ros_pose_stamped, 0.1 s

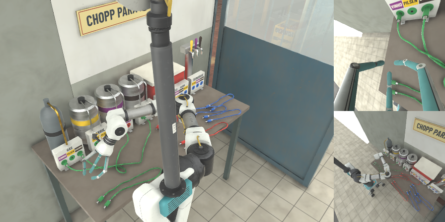R 502 60 909, 19 53 -82, -30 -77 -57, 34, tips 0 -24 200, 20 11 200, -21 12 200. Base. Camera -385 424 1973, 56 -56 -61, -70 -71 1
pose: {position: {x: 0.5017, y: 0.0601, z: 0.9091}, orientation: {x: -0.939, y: 0.174, z: -0.045, w: 0.293}}
gripper: {position: 0.0344}
thumb: {thumb_x: 0.0000, thumb_y: -0.0237, thumb_z: 0.1996}
index: {index_x: 0.0200, index_y: 0.0115, index_z: 0.1997}
middle: {middle_x: -0.0207, middle_y: 0.0121, middle_z: 0.1998}
base: {forward: 0.0000, left: 0.0000, turn_left: 0.000}

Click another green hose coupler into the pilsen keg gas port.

pose: {position: {x: 0.4629, y: 0.0513, z: 0.8989}, orientation: {x: -0.960, y: 0.028, z: -0.005, w: 0.279}}
gripper: {position: 0.0342}
thumb: {thumb_x: 0.0000, thumb_y: -0.0236, thumb_z: 0.1996}
index: {index_x: 0.0200, index_y: 0.0114, index_z: 0.1997}
middle: {middle_x: -0.0213, middle_y: 0.0125, middle_z: 0.1992}
base: {forward: 0.0001, left: -0.0001, turn_left: 0.000}
